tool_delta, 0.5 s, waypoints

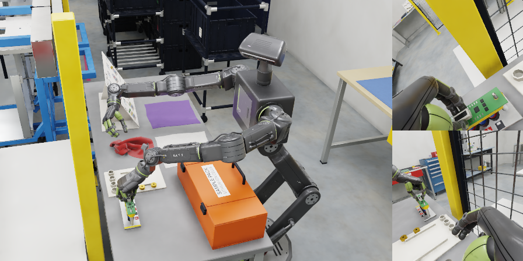R -309 1115 1653, 54 66 -52, -61 -12 -78, 40, tips 15 19 125, 24 74 125, 7 74 125, -10 40 66, -22 39 59. L -226 1164 1272, 0 100 2, 96 -1 27, 10, tips 15 -34 125, 24 -58 126, 6 -59 125, -10 -43 55, -22 -42 51. Base. Camera 1257, 2 55 83, 100 -3 0

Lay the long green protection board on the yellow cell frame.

R500501500500500500501t500500500m500500500r500500500l500500499 L500500500500500500507t500505500i500496500m500496500r500501501l500500500 B500500500
